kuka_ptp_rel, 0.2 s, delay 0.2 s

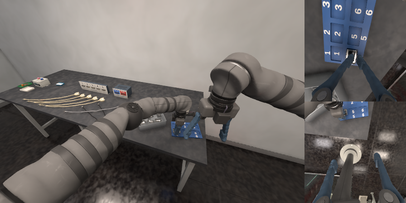R joints 90 47 -68 129 -127 136 -147, 376 -178 1083, 0 0 -100, 0 -100 0, 124. L joints 85 -18 -116 37 131 -85 165, 593 -131 823, 0 0 -100, -100 4 0, 11. Camera 107 5 1441, 80 5 -60, 6 -100 0

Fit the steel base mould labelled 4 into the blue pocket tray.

L: PTP_REL {A1 4.73, A2 1.93, A3 -0.61, A4 5.42, A5 3.74, A6 -0.91, A7 2.32}
L: GRIP(48.0)
